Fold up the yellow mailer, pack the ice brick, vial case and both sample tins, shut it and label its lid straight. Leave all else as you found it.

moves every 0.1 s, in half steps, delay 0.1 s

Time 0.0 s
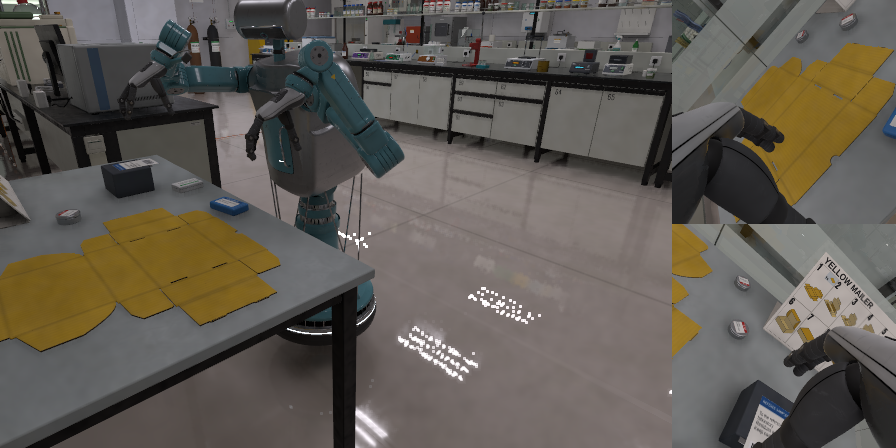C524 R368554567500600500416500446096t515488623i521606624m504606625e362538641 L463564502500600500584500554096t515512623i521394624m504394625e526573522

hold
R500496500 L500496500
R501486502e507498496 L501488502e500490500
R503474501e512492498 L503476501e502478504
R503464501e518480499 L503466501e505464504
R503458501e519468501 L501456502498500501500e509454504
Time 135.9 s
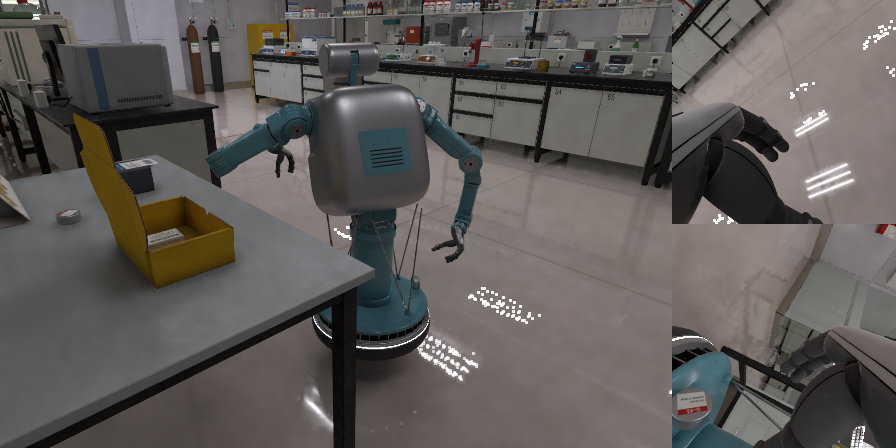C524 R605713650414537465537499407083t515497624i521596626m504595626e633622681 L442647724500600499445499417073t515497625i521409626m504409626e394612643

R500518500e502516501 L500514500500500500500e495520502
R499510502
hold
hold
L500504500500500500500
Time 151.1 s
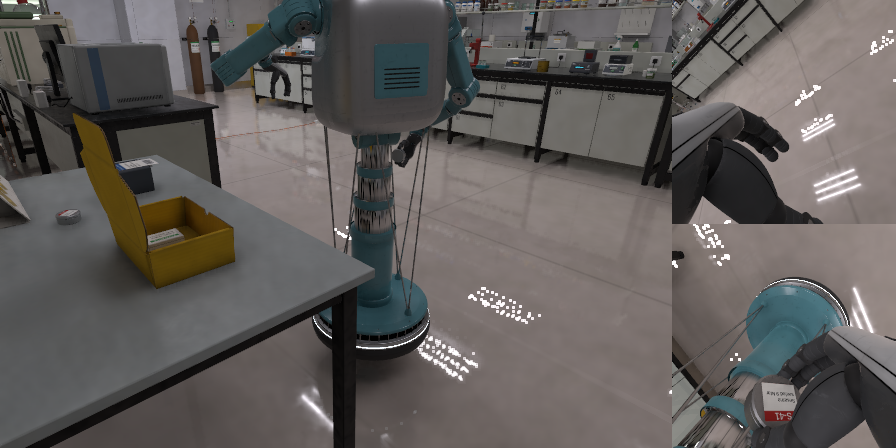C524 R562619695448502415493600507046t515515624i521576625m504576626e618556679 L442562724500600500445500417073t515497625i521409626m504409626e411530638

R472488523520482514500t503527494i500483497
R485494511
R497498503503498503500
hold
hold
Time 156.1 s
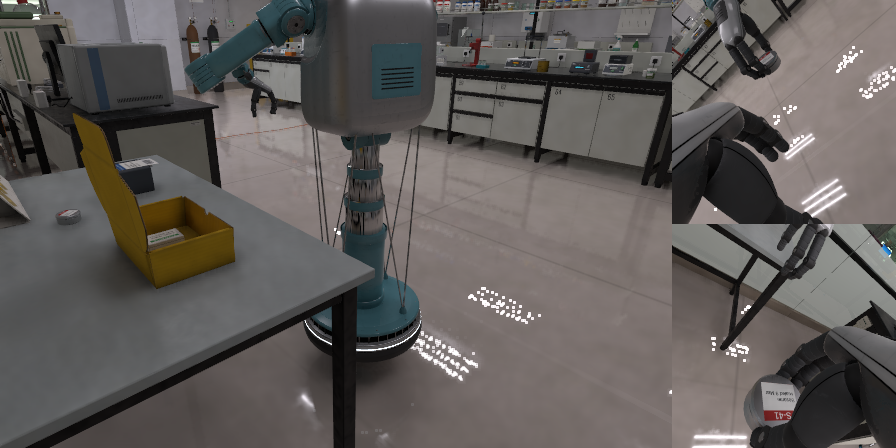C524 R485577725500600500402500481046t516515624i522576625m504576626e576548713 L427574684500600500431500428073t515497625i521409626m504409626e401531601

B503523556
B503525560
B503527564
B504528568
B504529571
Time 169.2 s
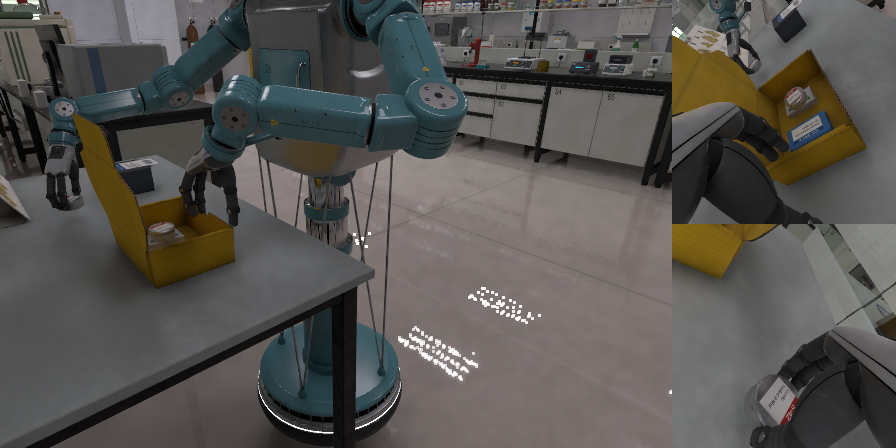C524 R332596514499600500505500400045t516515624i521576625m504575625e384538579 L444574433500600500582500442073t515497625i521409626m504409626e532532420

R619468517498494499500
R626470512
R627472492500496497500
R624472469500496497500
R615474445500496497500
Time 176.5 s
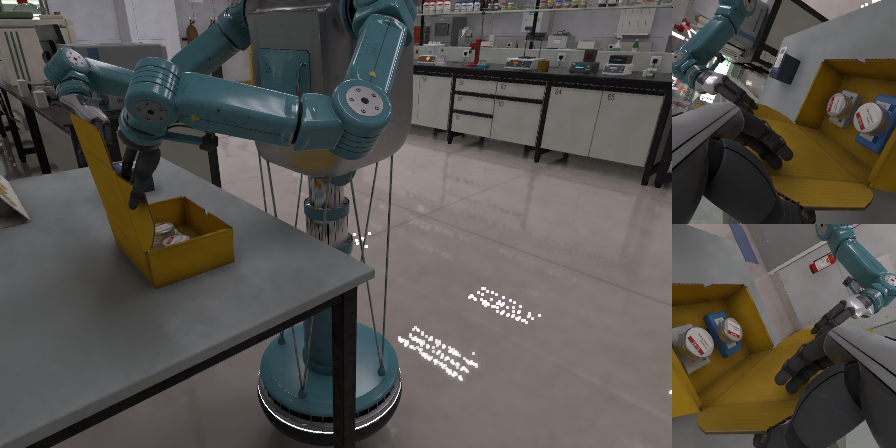C524 R369563480490593465578486439047t513516624i521577625m505579625e382536571 L412562428463593496546515412047t514484625i521422626m505421626e506533421

R515496504488540490500m499498500 L507496514512460510500
R514496502488540490500 L504496514511460509500t503500500
R516496500489542491500t504500501 L503496515511460509500m499501500
R518496497489542491500t504501501m499500500 L500496518512458510500
R522496495487540491500 L500496521512458510500m498499500
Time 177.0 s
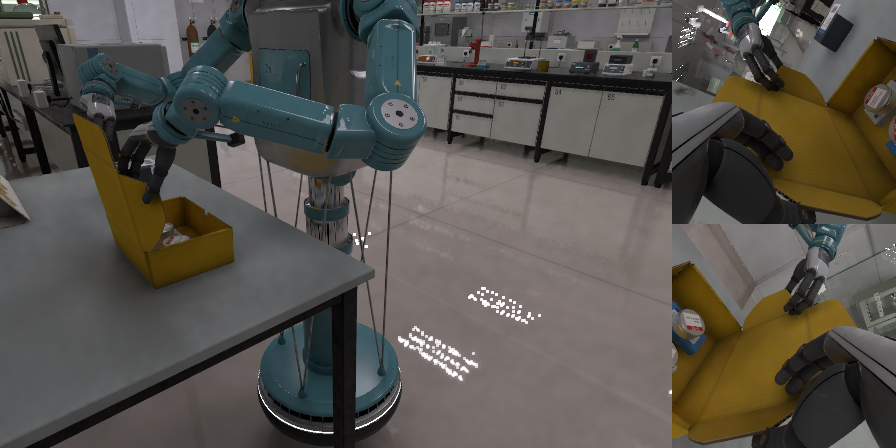C524 R373561481484591461549473417048t514515624i521577625m504576625e388543583 L414561431458590491572527436046t514484624i521422626m505424625e519538423

R526496491487540491500 L496494526512460510500t503499500
R529496485489538491500t502502500m499502500 L490494531509462511500m499498500
R531496476491530492500m500502500 L483496535509470508500m499497500
R533498470494520495500t502504499 L476498537506480505500m500497500
R530500468498506499500 L473500535502494501500t503497499
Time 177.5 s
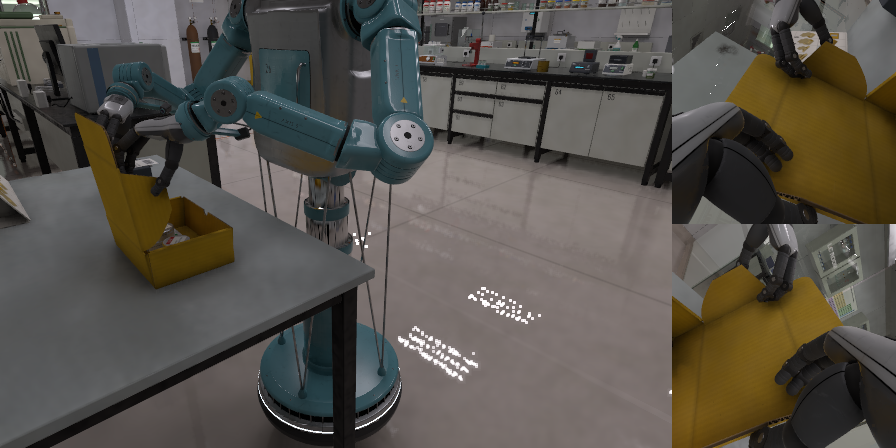C524 R379560478477588458517461409049t515513625i521577625m503577625e398552585 L412560438455588485586539467048t515486625i521422626m503423625e522547431

R522502471502494501500 L477500527498506499500
R497500500502496501500t502505499 L500500497498504499500t503496499
R474500530 L526502470t503496500m501500500
R466498540505484504500t501504500 L532500459495516496500t502496500m501501500e533468465
R468494528509464508500 L524494463491534492500
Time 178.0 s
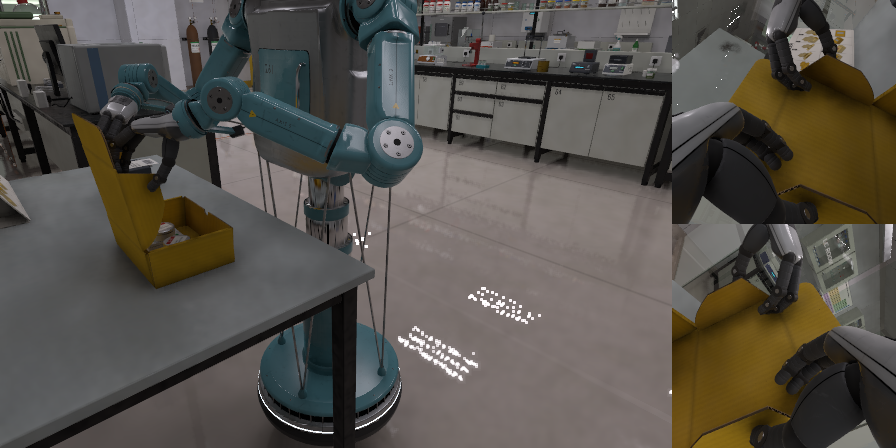C524 R380560476476588458515461409046t517516624i521577625m504578625e399553583 L411560440454588484586539468047t517484624i521422626m504421625e521548433

R473472516511460509500t499502500 L511472472489540491500
R485452508510466506500t499501500 L506450484492534491500t499500500
R495438506507478504500t499498500 L504436493495524493500t498502501
R497438503505486504500t499497500 L503440497495514496500
R497460500 L500462500
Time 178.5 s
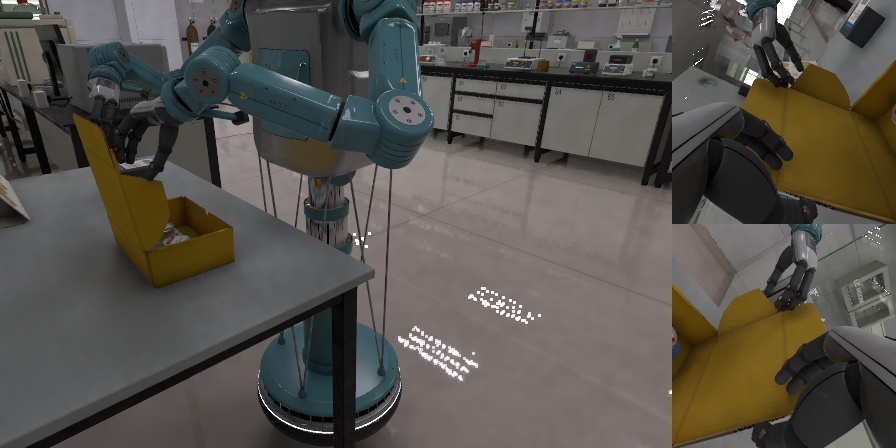C524 R375551481482590459543470415044t516518624i521577625m504578625e386540584 L414551434457590490576530442045t517483624i521422626m504422625e520535421

L500486500
hold
hold
R502446494502512491500t500502500i500498500m500497500e489488475 L529508454514496493500t499502500i500498500m500497500
R503394487506526481500t500505500i500495500m500495500 L561516407527494486500t499508500i500492500m500492500
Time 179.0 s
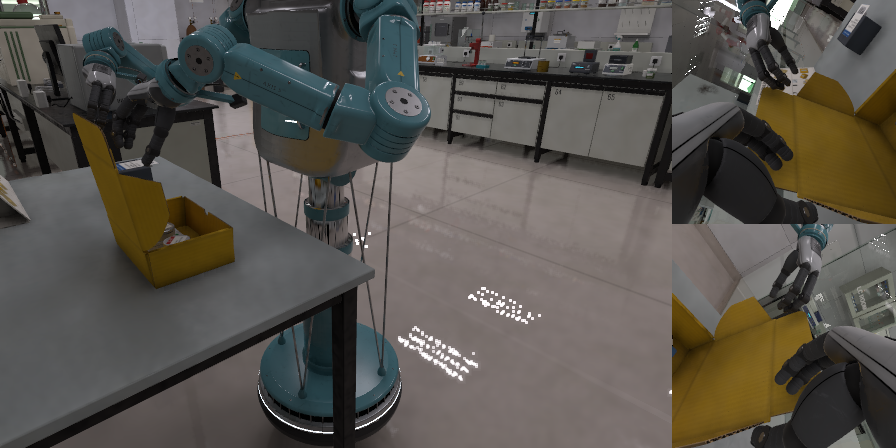C524 R375546481482590460546471416047t516516624i521577625m504578625e384537583 L414546434457590490574529440047t516484625i521422626m504422625e518533420

R505392473508540472500 L573524383538490480500
R507424464510550464500t499504500i500495500m500495500 L561530391546488476500
R505460460510554461500t499503500i500496500m500495500 L525534424552488473500
R504488459510554461500t500503500 L490536465556488471500
R506510456510554461500t500503500i500498500 L450536515553486472500
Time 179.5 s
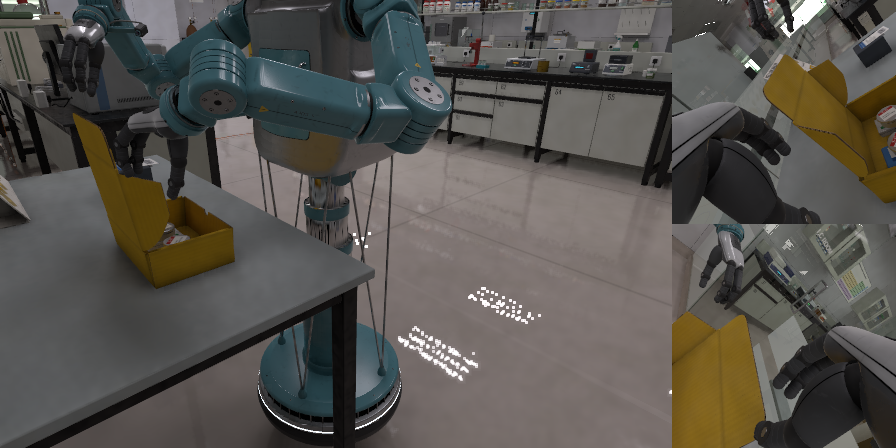C524 R377525474494595471504471404035t515521624i521571625m504571625e379530567 L429552410473594521584533458062t515492625i521415626m504415625e523529417

R508520457510556461500i500498500 L421534553546488474500
R508526457511556462500t501508499i500494499m500497499 L414528571537490479500
R507528458511554462500t500499500i500499500m501500500 L426520566526492485500
R508530460510554461500t500499500i500502500m500501500 L456510539514496493500
R508532462510554464500 L484504515
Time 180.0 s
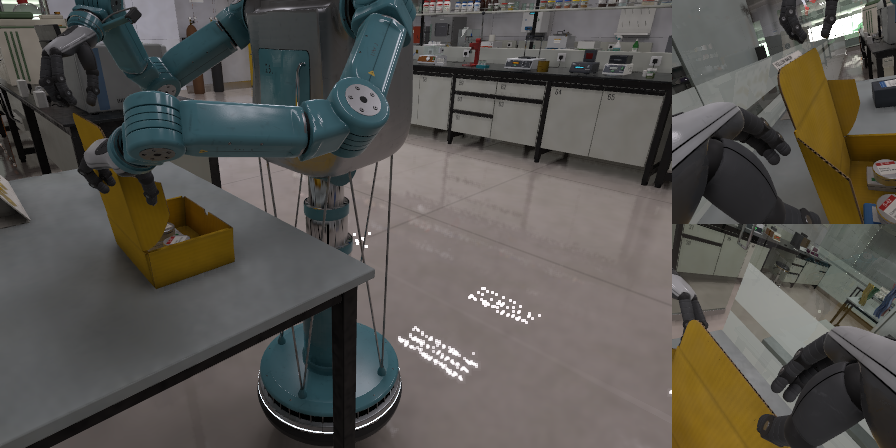C524 R379530463517596478449489414025t516527624i521566625m504567625e383531552 L412560423489583555594527479062t515492625i521415626m504415625e502532422

R506542474509544471500
R500548487505530478500
R498534496502516488500
R500512500
hold
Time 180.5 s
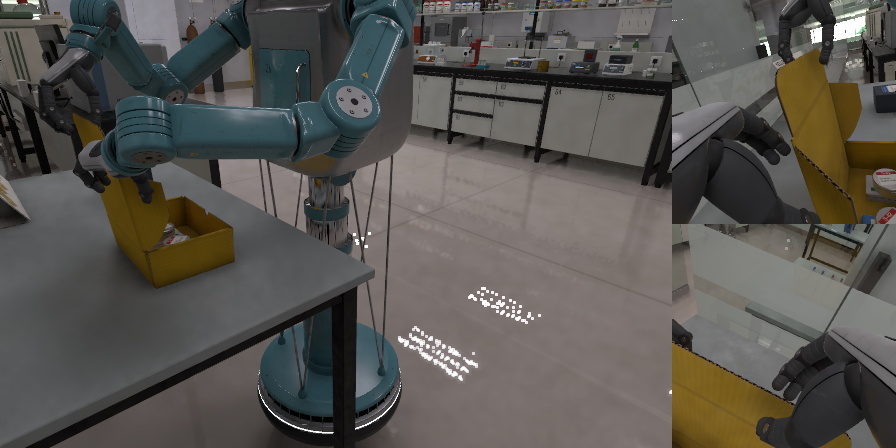C524 R381540457532591476423510436030t515524624i521569625m504569625e389535545 L410560425489582556594527480062t515492625i521415626m504415625e500532423

hold
Rt500502500i500498500m500498500
Rt500504500i500496500m500496500
Rm500496500
Rt500503500i500496500m500496500
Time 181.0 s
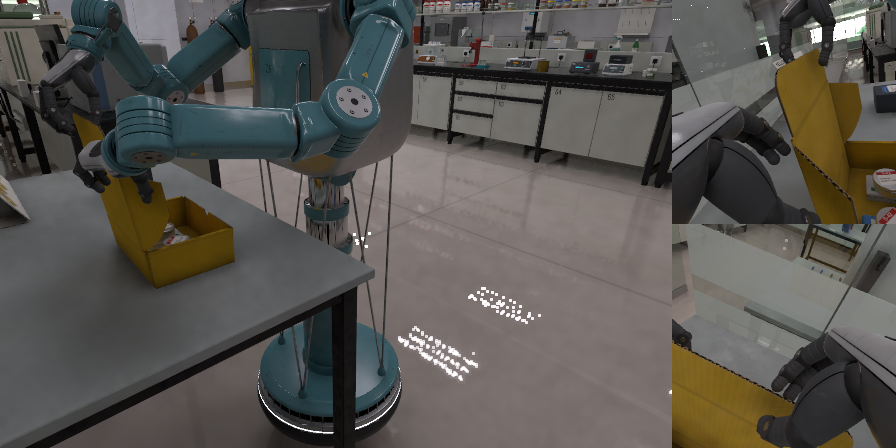C524 R381540457532592475423510437025t515527624i521566625m504566625e389535545 L410560425489582556594527480062t515492625i521415626m504415625e500532423

Rt500503500i500496500m500496500
Ri500496500m500496500
Rt500503500i500496500m500496500
Rt500503500i500496500m500496500
Rt500503500i500496500m500496500
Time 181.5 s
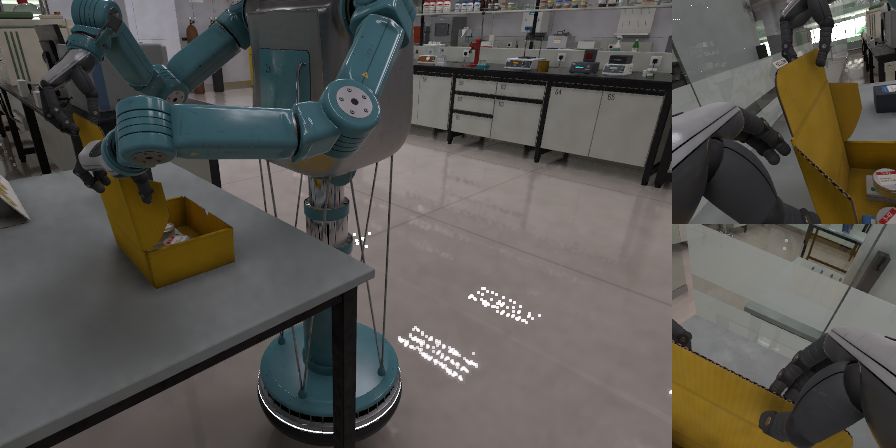C524 R381540457532592475423510436015t516531624i521561625m504560625e389535545 L410560425489582556594527480062t515492625i521415626m504415625e500532423

Rt500503500i500496500m500495500
Rt499503500i500496500m500495500
Rt499503500i500495500m500495500
Rt500503500i500495500m500495500
Rt500503500i500495500
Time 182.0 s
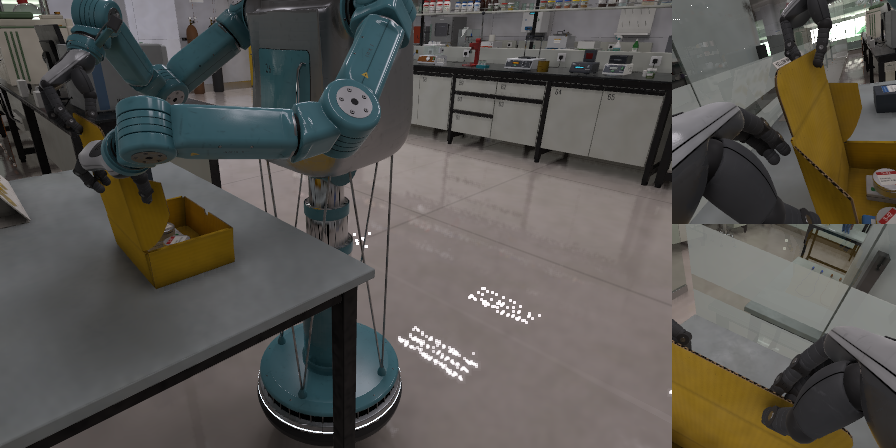C524 R381540457532592475423510436004t515535624i521554625m504553625e389535545 L410560425489582556594527480062t515492625i521415626m504415625e500532423

Rt500504500
Rt501509497i499494497m500497498
Rt502521492i499487494m501493496
Rt504529486i498482490m501490494
R500500500499500502500
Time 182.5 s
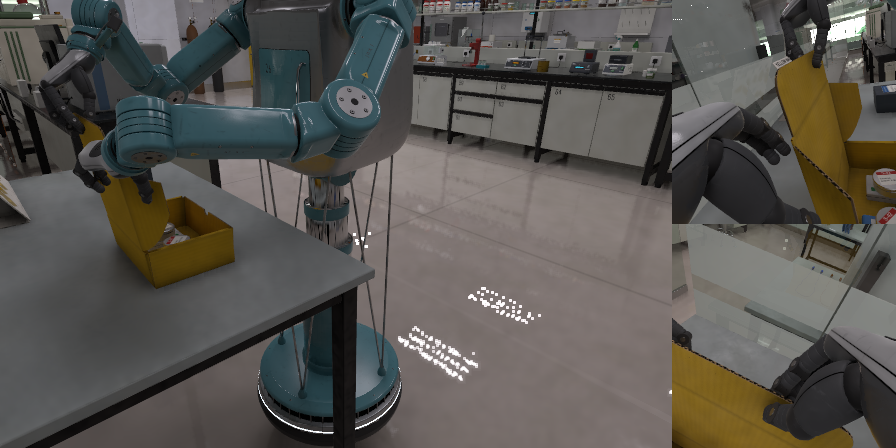C524 R381540457532592476423510436000t515538624i522550625m504551625e389535545 L410560425489582556594527480062t515492625i521415626m504415625e500532423

R508498506490500512500t503528487i497482491m501489495
R515498513478500526500
R520500517473500532500
R520500517473500532500
R520502517473500532500
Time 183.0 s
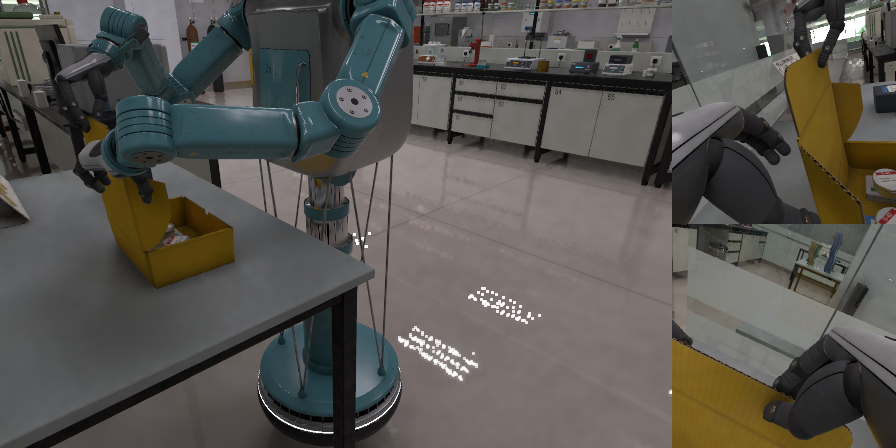C524 R383540459515591461424486437000t516539624i521551625m507550625e390541552 L410560425489582556594527480062t515492625i521415626m504415625e500532423

R520504517474500530500
R521506518478500526500t503527487i498480490m498489494
R524508518482500524500
R524508518485500521500
R524510518484500518500
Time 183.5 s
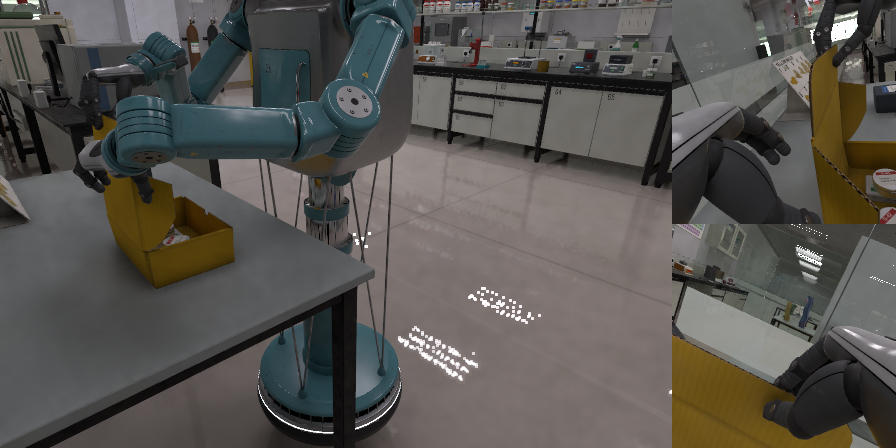C524 R388540463492582443431454443000t516540623i521552625m507550625e396550565 L410560425489582556594527480062t515492625i521415626m504415625e500532423

R523514519483500520500
R523520519482500521500
R520526517479500524500e540526552
R520532514481500526500e544524553
R517538511483502523500e549522547
